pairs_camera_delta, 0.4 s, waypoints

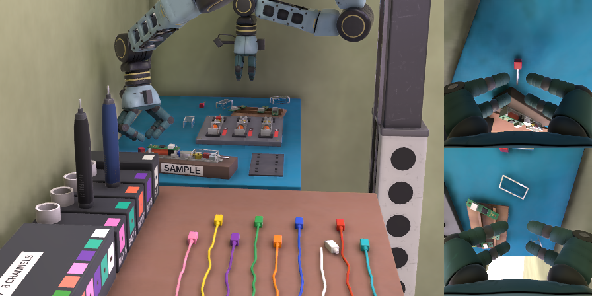R 68 -191 2120, 0 95 30, 9 -30 95, 24, tips 19 -20 109, 19 20 109, -19 19 109, -19 -20 109. L -175 -11 1698, 11 99 13, 84 -16 52, 20, tips 18 18 109, 19 -18 109, -19 -18 109, -19 18 109. Base. Camera 526, 0 -95 -30

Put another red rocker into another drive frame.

R: position x=+0 y=+0 z=+0 grip=+1 thumb thumb_x=+0 thumb_y=+0 thumb_z=+0 index index_x=+0 index_y=+0 index_z=+0 middle middle_x=+0 middle_y=+0 middle_z=+0 ring ring_x=+0 ring_y=+1 ring_z=+0 | L: position x=-1 y=+29 z=+9 rotation rx=-0.1 ry=+0.4 rz=+0.0 grip=+1 thumb thumb_x=+0 thumb_y=+0 thumb_z=+0 index index_x=+0 index_y=+0 index_z=+0 middle middle_x=+0 middle_y=+0 middle_z=-1 ring ring_x=+0 ring_y=+0 ring_z=+0 | base forward=+0 left=+0 turn_left=+0.0
